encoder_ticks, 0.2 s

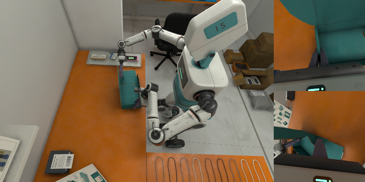R joints 76 47 -91 67 -45 66 -2, 544 -183 791, -1 74 -67, 9 -67 -74, 0. L joints 69 30 -86 122 -133 97 96, 432 90 778, 42 5 -91, 13 -99 0, 9. Torso joints 268. Base. Camera 461 603 1793, -4 -54 -84, -100 -1 5
2915,2587,1012,2811,1541,2803,2021,0,2838,2384,1071,3440,532,3156,3145,9,268,0,0,2048

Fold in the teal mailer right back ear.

2908,2678,990,3021,1500,2629,2096,4,2839,2382,1072,3437,534,3160,3149,0,268,0,0,2048
